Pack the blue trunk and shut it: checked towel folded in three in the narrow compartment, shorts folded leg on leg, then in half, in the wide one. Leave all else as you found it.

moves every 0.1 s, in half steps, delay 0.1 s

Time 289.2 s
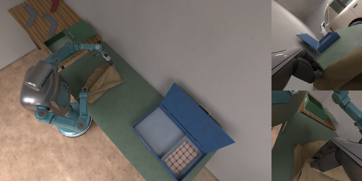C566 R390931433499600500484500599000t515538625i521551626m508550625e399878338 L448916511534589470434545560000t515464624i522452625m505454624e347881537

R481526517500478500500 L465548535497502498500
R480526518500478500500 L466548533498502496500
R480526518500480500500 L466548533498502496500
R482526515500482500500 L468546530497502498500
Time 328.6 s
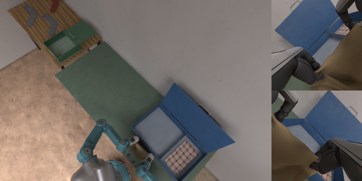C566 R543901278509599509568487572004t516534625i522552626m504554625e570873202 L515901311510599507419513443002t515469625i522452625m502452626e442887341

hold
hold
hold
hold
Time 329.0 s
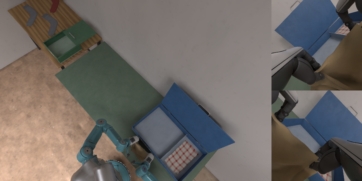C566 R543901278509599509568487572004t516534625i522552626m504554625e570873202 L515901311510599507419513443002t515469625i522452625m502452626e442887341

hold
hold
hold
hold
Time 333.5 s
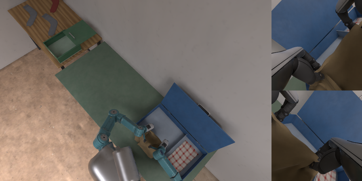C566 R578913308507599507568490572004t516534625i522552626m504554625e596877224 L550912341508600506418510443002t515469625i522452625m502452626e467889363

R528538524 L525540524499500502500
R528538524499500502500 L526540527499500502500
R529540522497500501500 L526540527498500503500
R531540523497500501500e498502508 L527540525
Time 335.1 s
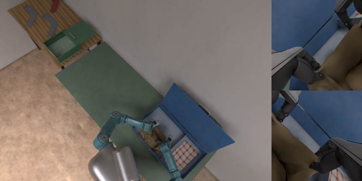C566 R592932320502600503569496573004t516534625i522552626m504554625e592881229 L563932353503600502418504443002t515469625i522452625m502452626e471892359

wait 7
R503502499
hold
hold
R499492497 L497490501
R497478493 L494478499
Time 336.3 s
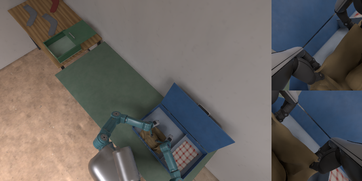C566 R591932320502600503569496573004t516534625i522552626m504554625e592881229 L563932352503600502418504443002t515469625i522452625m502452626e471891360

R493464491 L491466495
R492456490 L488458493
R491454488 L486454492
R488454486 L485452491
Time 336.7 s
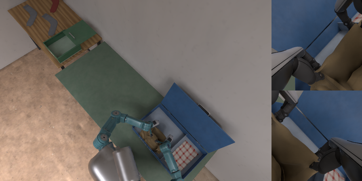C566 R589923318502600503569496573004t516534625i522552626m504554625e594878228 L561923351503600502418504443002t515469625i522452625m502452626e471889361

R487454487e510476499 L485452491
R486454485 L484454488
R486458485 L484458488
R488462486 L486462489
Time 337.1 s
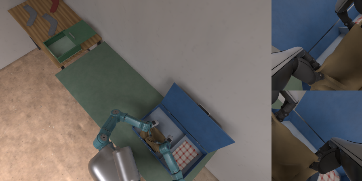C566 R586914315503600503569496573004t516534625i522552626m504554625e596874228 L558914348503600502418504443002t515469625i522452625m502452626e472887363

R490470489 L486470492
R493478491 L490480494
L494490499
R501496498 L499496502
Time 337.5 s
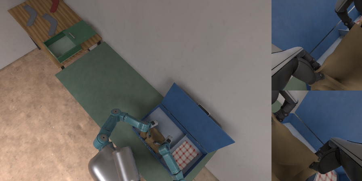C566 R584909313502600503569496573004t516534625i522552626m504554625e597873227 L556909346503600502418504443002t515469625i522452625m502452626e472885363

hold
hold
hold
L499500502
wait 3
R509508505 L507506509
R518514513 L514514515499500502500
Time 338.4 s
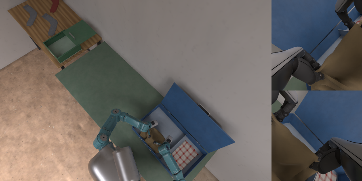C566 R584909313502600503569496573004t516534625i522552626m504554625e596873228 L556909346503600502418504443002t515469625i522452625m502452626e472885363

R524522522497500501500 L523522523
R531526526 L528526528499500502500e509496501
R533530527497500501500 L531530530499500502500
R533532527499500502500 L531530530499500502500
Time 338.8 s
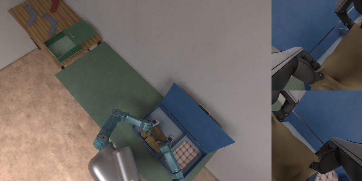C566 R589913318502600502569498573004t516534625i522552626m504554625e595874230 L561913351502600501418502443002t515469625i522452625m502452626e474885363

R531532526498500503500 L529532529498500503500
R531534526 L528534528498500503500
R531536526497500501500 L528536528498500503500
R530536525496500502500e493500519 L528536528498500503500
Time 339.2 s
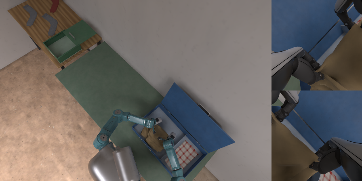C566 R596920323500600500569500573004t516534625i522552626m504554625e594876234 L567920356500600500418499443002t515469625i522452625m502452626e478886361

R529536522496500502500 L526538527498500503500
R529538522498500503500 L525538524498500503500
R529540522495500504500 L525538524498500503500
R529540522495500504500 L524538526497498505500
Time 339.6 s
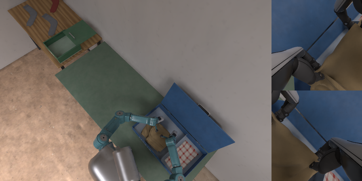C566 R601928328497600497569504573004t516534625i522552626m504554625e591876239 L573928361497600498418496443002t515469625i522452625m502452626e483886358

R526540523495500504500 L524540526497498505500
R527540521495500504500 L525540524497500505500
R527540521495500504500 L525540524497500505500
R527542521495500504500 L523540523494500506500
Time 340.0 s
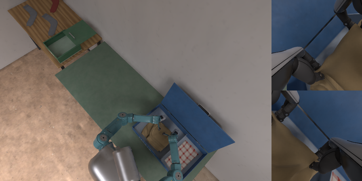C566 R607936333494600493568509572004t516534625i522552626m504554625e587878246 L578936365493600495418491443002t515469625i522453625m502452626e489885354

R525540520495500504500 L522540522494500506500
R522536518495500504500 L520536521497500505500
R518528513496500502500 L515528518498500503500
R513520510496500502500 L511520513498500503500
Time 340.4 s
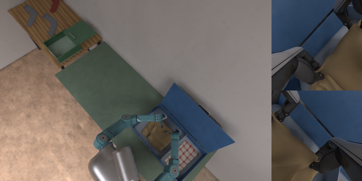C566 R611944336490599490568515572004t516534625i522552626m504554625e581878255 L583944369488599492419486444002t515469625i522453625m502452626e498883348

R509510505
hold
hold
R501502498
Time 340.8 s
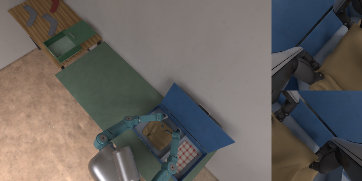C566 R612945338489599489568516572004t516534625i522552626m504554625e579877258 L584945370487599491419484444002t515469625i522453625m502452626e500882347

Rt503533485 L500502504t504465486i497520490
R506504501t502522491i498487494m500499498 L503504507t503476492i498509496m502503497
R510504503t500499498i499509499m500513500 L507504509t501499499i500485502m501484500
R510504506t499482500i499525500m500518501 L508504510t500516500i500474502m500470501
R509504508t499478500i499524499m500522500 L507504509t500520500i500470500m501475500
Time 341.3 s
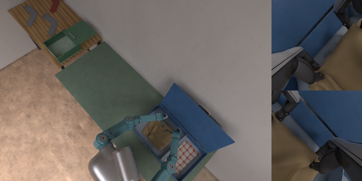C566 R613946338489599488568516572010t516534624i522557626m504561625e577876260 L585946371487599491419484444007t515468624i521446626m503445626e502880345

R505502508t499477500i499523498m500516500 L505502503t500519500i500477498m502485499
Rt500491500i500509499m500509500 L501502503t500507499i500489498m502492498
Rt500498500i500502500 Li500497499m501496499
Rt500502500 Lt500499500m500497500
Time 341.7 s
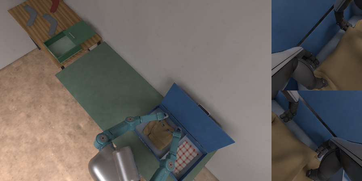C566 R614946339489599488568516572054t515512624i521582625m504580625e575875263 L585946372487599491419484444050t515487624i521420625m504422625e503880344

Rt500502500
Rm500499500
hold
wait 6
R500482500504500498500 L502482501502500497500
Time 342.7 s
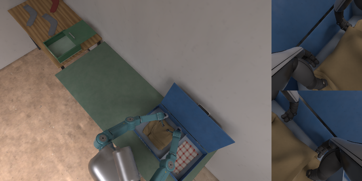C566 R614946339489599488568516572050t515514624i521580626m504579625e575876263 L586946372487599491419484444051t515486625i521420625m504421625e503880344

R502462501506500494500 L502462501504500493500
R501442498507500492500 L500442500507500492500
R497428498509500493500e545480459 L497428498507500492500e468492539
R491424492508500495500 L491424492504500493500
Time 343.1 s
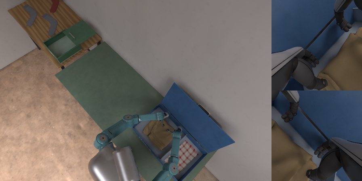C566 R614935339494600494568509572050t515514624i521580626m504579625e584874254 L586935372493600495418491443050t515486625i521420625m504421625e497880351

R483426485505500496500 L481426484503500495500
R474430477 L474430477502500497500
R468432472501500498500 L469434474502500497500
R465436470503500499500 L465436470
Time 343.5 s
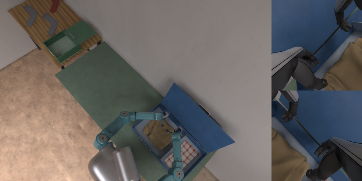C566 R609920335497600496569505572050t515514624i521580626m504579625e591870245 L581920368496600498418496443050t515486625i521420625m504421625e490879358

R464438467503500499500 L464438467501500498500
R462440466501498498500 L462440466501500498500
R459442467501498498500e518476474 L460442465501500498500e476486521
R456444464501500498500 L459444464501500498500
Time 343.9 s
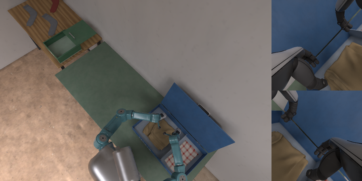C566 R601907328499600499568502573050t515514624i521580626m504579625e595867238 L572907361498600499418498443050t515486625i521420625m504421625e484877363

R455448462501500498500 L458448461
R457452463 L458454461500500500500
R460460465500500500500 L462458466501500498500
R468470472500500500500 L470468473
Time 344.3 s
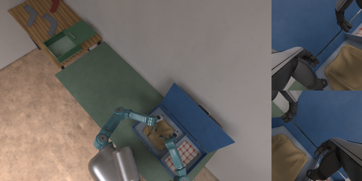C566 R592897320500600500569500573050t515514624i521580626m504579625e598863233 L564896353500600500418500443050t515486625i521420625m504421625e480876365

R478480482 L477480479
R489490491 L487492490
L497498498
R500500500
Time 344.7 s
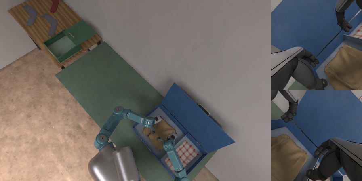C566 R589894317500600500569500573050t515514624i521580626m504579625e598863233 L560894351500600500418500443050t515486625i521420625m504421625e479875366

hold
R502496501501500498500t500503500i500497500m500497500 L499500502
R505482503505500496500t500508500i500491500m500492500 L487498511501502498500
R512464507510502492500t500503500i500498500m500499500 L472496520501504498500
R518442513515504486500t501512499i500492499m500496499 L456496532502504497500
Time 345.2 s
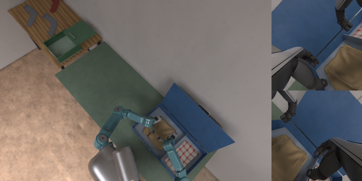C566 R590891318502600502569497573041t515518624i521575626m504574625e599861232 L559894352501600500417501444050t515486625i521420625m504421625e476875367

R525428517517504482500t500502500i500496500m500496500e506466501 L446496540502506497500
R528422519518504481500t500503500i500495500 L442498542502506497500
R530424520518504481500t499502500i500497500m500496500 L444498543502506497500e420490520
R532424521520504482500t500507499i500495499 L445498542504506498500
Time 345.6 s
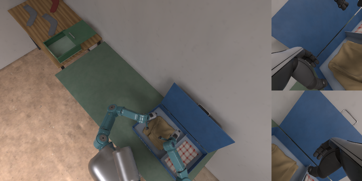C566 R596876322515598514569479569032t515523624i521570626m504571625e599854233 L547893361504600502415504447050t515486625i521420625m504421625e460875372

R533426522519504483500t501518496i500488497m500495498 L447498543502506497500
R535428523517504482500t500499500i501500500m499500500 L449500539501506498500
R537428524516504481500t500505499i500497499m500497499 L451500539501506498500
R535428523515502483500t499491502i500507501m500501501 L455500536501506498500
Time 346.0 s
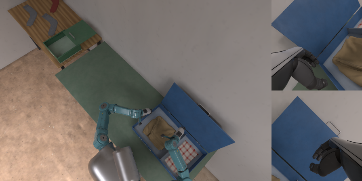C566 R604860327528592526567461563018t516532623i521563624m504568624e599849235 L536892369506600503413507451050t515486625i521420625m504421625e444872374

R535426523515502486500i500504501e498468508 L459502534501504498500
R535426523515502486500e497466510 L464502532501504498500
R533426522514502485500 L468504530
R535428523513502487500 L469506528500502500500
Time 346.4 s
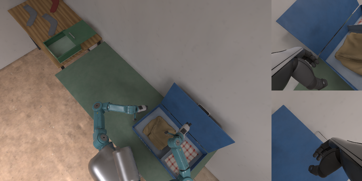C566 R612844332539585535563448557027t515526624i521568625m504568625e599843237 L528893377507600504411508454050t515486625i521420625m504421625e433869373

R538428523513502487500 L468506527501504498500
R539430525513502487500 L466508529
R543434530513502487500 L465508531500504500500
R548444536513502487500 L461510535501506498500
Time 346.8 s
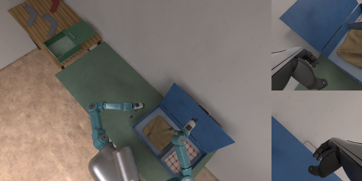C566 R620828338547578542559437551028t515525624i521568625m504568625e596838241 L521894383508600504411509456050t515486625i521420625m504421625e423865372

R557458541511502486500e485480526 L453512540501506498500
R561476546510500487500 L447512543501506498500
R564490550508500491500 L445512546500506496500
R563504551506500494500 L446512544500506496500
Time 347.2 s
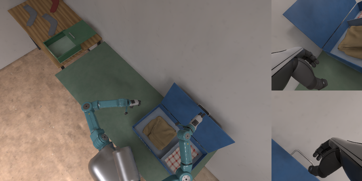C566 R633820347554570546553429546028t515525624i521568625m504568625e593835248 L511897392510599504409511461050t515486625i521420625m504421625e412856368

R556504550505500496500 L450510540502506497500
R545504538505500496500 L461508530502504497500
R531502526 L473504521501504498500
R515502514 L487502511
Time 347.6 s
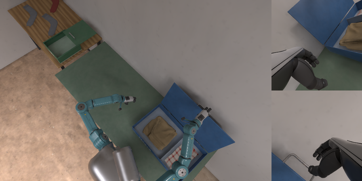C566 R644821356556567548551426544028t515525624i521568625m504568625e586833257 L502899399513599505408514464050t515486625i521420625m504421625e406848364

R504502505 L495502504500500500500
hold
hold
hold
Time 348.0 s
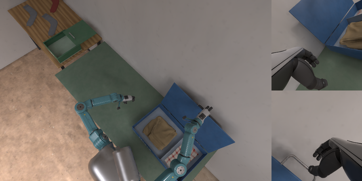C566 R645821357556567548551426544028t515525624i521568625m504568625e585833258 L501899400513599505407514465050t515486625i521420625m504421625e405847364

hold
R501506503
R500512504
R500518507
R502520508
